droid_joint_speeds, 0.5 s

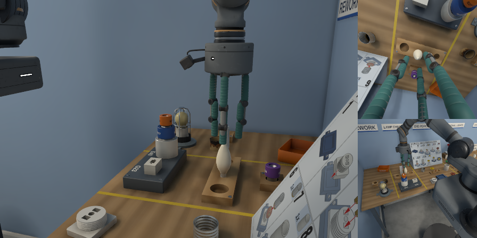R joints 5 -29 53 78 -15 58 -49, 620 174 125, -1 0 -100, -84 53 1, 48. Torso joints 825. Camera 687 -436 326, -27 93 -26, 96 27 -2

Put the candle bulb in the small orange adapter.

[0.01, -0.01, 0.15, 0.01, 0.06, -0.19, 0.06, 0.62, 0.000]
